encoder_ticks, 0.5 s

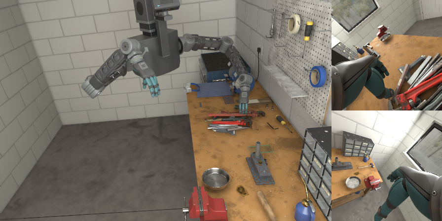R joints 65 67 -29 110 -109 98 -150, 514 -376 577, 0 0 -100, 100 0 0, 96, tips 15 -12 123, 21 106 124, 4 106 125, -13 107 122. L joints 47 74 -79 97 105 -31 -50, 468 352 140, 1 0 -100, -60 80 0, 42, tips 15 -18 124, 21 -75 126, 4 -75 126, -12 -76 122. Torso joints 693. Camera 1480 -920 1061, -74 47 -48, 58 80 -11
2784,2810,1720,3304,810,3159,343,96,15,-12,123,21,106,124,4,106,125,-13,107,122,2584,2893,1145,3155,3244,1696,1476,42,15,-18,124,21,-75,126,4,-75,126,-12,-76,122,693

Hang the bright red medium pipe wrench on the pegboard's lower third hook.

2784,2810,1720,3304,810,3160,343,96,15,-12,123,21,106,124,4,106,125,-13,107,122,2545,2936,1158,3155,3315,1703,1386,42,15,-18,125,21,-75,126,4,-76,126,-12,-76,122,694
